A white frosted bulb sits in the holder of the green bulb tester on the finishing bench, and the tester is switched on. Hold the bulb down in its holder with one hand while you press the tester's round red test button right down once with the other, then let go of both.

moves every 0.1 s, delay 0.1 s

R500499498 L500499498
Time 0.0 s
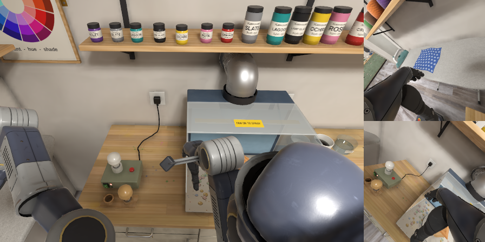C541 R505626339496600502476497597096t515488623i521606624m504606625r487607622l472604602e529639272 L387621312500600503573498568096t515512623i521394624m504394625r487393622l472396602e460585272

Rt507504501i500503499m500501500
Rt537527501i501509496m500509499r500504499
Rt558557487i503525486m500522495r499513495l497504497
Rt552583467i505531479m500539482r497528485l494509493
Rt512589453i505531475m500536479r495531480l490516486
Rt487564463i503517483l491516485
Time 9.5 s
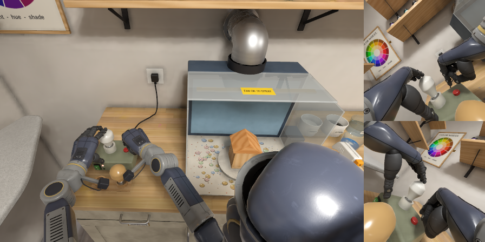C541 R443643381453573550449432552000t521544580i518548625m506544574r490540566l478539559e526638281 L425636371505567574497574433096t515512623i521394624m504393625r487393622l472396602e458620250

L500511498i500503501
Li500506502m500506501
hold
Li499509503m500509502
Li499510504m500510503
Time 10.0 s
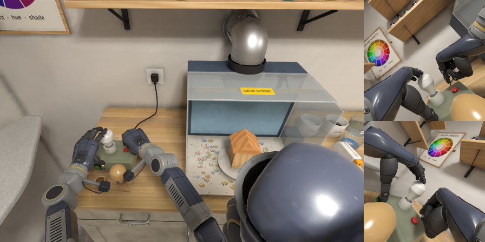C541 R443643381453573550449432552000t521544580i518548625m506544574r490540566l478539559e526638281 L425638372505565576497576435096t515512623i522389622m504388623r487393622l472396602e458620250

Li499511504m500511503
Li499512504m500512503
R499503499 Li499513504m500512503
R498508499 L500508499m500512502
R498511498 L500508499i500513504m501512502
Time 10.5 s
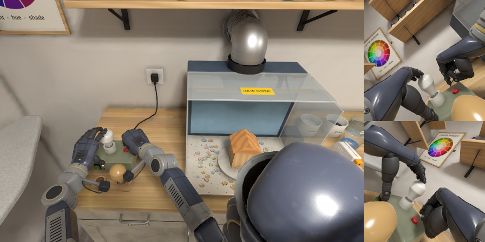C541 R443644381453573550449432552000t521544580i518548625m506544574r490540566l478539559e525638281 L425637372505565576497576435096t515512623i521391623m504391625r487393622l472396602e457620250

R498510499 L500507498m501512502
R499510499 L500507498i500513504m501512502
R500510500 Li499513504m500512502
R500509499
R500507499i499500500 L500507499
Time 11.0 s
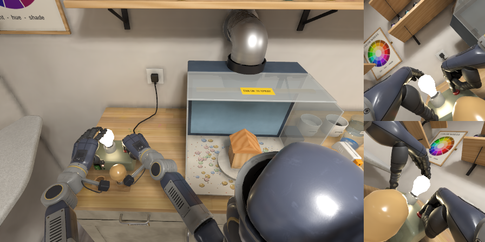C541 R442649381453573550449432552000t521544580i518548625m506544574r490540566l478539559e526638281 L425637372505565576497576435096t515512623i522393624m504393625r487393622l472396602e458620250

R500507499 Li499512503
hold
Ri500498499 L500508499
Ri500497499
Li499510502
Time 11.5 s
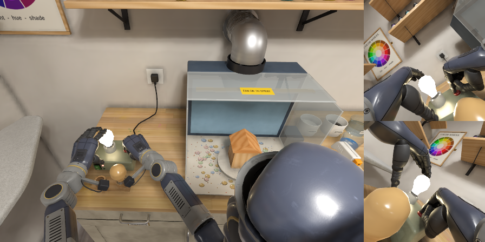C541 R442650381453572550450431552000t521544580i517550625m506544574r490540566l478539559e526638281 L425636372505565576497576435096t515512623i521396625m504396626r487393622l472396602e457620251

L501508499i499509502m501508501
Ri500496499 L501507499m501507501
Li499510503
R499503500i501496499 Li499511503
R499493500i500496499 Lm500506500
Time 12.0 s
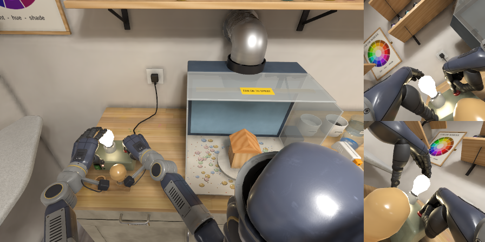C541 R442650381453572550450431552000t521544580i517549625m506544574r490540566l478539559e526638281 L425636372505565576497576435096t515512623i521396625m504395626r487393622l472396602e457620251

R500483499 L500506499
R501477498i500497499 L500501499m500505500
R503475496i500501500 L500492498i499512503
R508471491 L500477496i499511502
R513467484 L500463492i500507501m500498500
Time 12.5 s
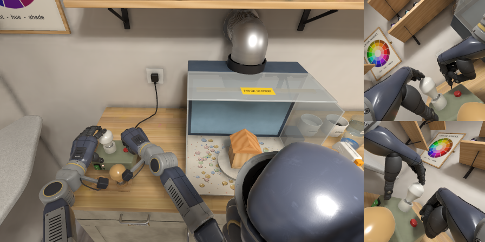C541 R444640380453573550449432552000t521544580i518545624m506544574r490540566l478539559e526638280 L425633371505566575497575434095t515512623i520404627m504400626r487393622l472396602e458620250

R519466476 L500457482i501494499m500494500
R524468473 L499460472i501488498e509505492
R525474473i499504501 L498467465i501488497
R522480475 L498474464
R516487480 L498483471
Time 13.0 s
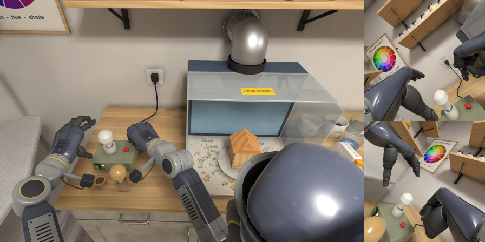C541 R455624367453573550449432552000t521544580i518545624m506544574r490540566l478539559e530638271 L424613359504567574497574433096t515512623i521398625m504394626r487393622l472396602e462623246

R511492487i500502501 L498490480
R505496494 L499496490i500497499
hold
R500500499
hold
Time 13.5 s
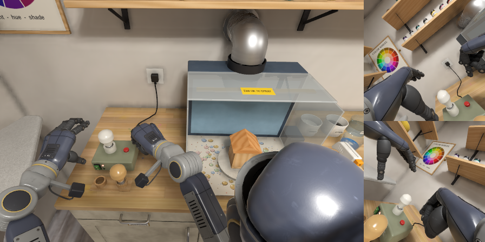C541 R459621363453573550449432552000t521544580i518547624m506544574r490540566l478539559e532638266 L424609352505567574497574433096t515512623i521395624m504394626r487393622l472396602e462626242

hold
hold
L500499498
L500499497
hold
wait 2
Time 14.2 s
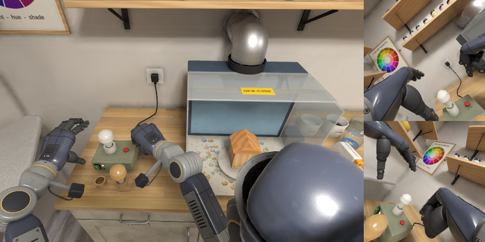C541 R459621363453573550449432552000t521544580i518547624m506544574r490540566l478539559e532638266 L424609351505567574497574433096t515512623i521395624m504394626r487393622l472396602e462626242

L500499499
hold
hold
hold
hold
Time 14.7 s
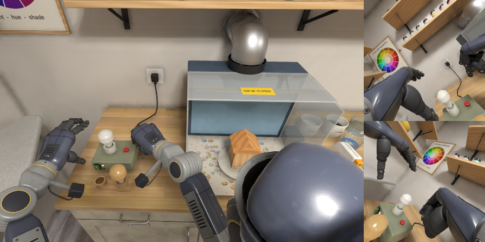C541 R459621363453573550449432552000t521544580i518547624m506544574r490540566l478539559e532638266 L424609351505567574497574433096t515512623i521395624m504394626r487393622l472396602e462626242

hold
hold
hold
hold
hold
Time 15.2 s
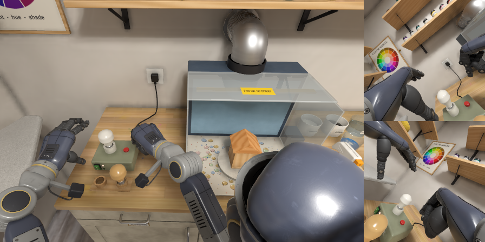C541 R459621363453573550449432552000t521544580i518547624m506544574r490540566l478539559e532638266 L424609351505567574497574433096t515512623i521395624m504394626r487393622l472396602e462626242

done
